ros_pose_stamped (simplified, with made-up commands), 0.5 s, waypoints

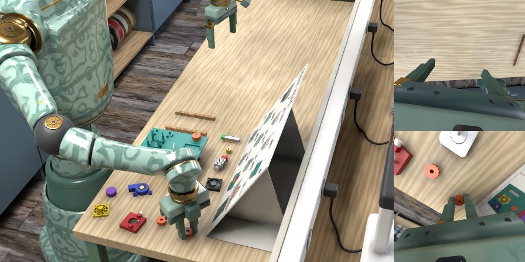R 567 -391 15, 0 0 -100, 60 80 0, 23. L 432 317 151, 1 0 -100, -29 -96 0, 110. Base. Camera 973 -1252 1055, -31 73 -61, 94 34 -6
right_pose: {position: {x: 0.5674, y: -0.3913, z: 0.0148}, orientation: {x: 0.318, y: 0.948, z: -0.002, w: 0.000}}
right_gripper: {position: 0.0226}
left_pose: {position: {x: 0.4320, y: 0.3167, z: 0.1509}, orientation: {x: -0.989, y: 0.148, z: -0.004, w: 0.001}}
left_gripper: {position: 0.1100}
base: {forward: 0.0000, left: 0.0000, turn_left: 0.000}

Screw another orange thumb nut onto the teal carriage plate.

right_pose: {position: {x: 0.5573, y: -0.3678, z: 0.0647}, orientation: {x: 0.318, y: 0.948, z: 0.002, w: -0.001}}
right_gripper: {position: 0.0192}
left_pose: {position: {x: 0.4317, y: 0.3168, z: 0.1503}, orientation: {x: -0.989, y: 0.148, z: -0.004, w: 0.001}}
base: {forward: 0.0000, left: 0.0001, turn_left: 0.000}
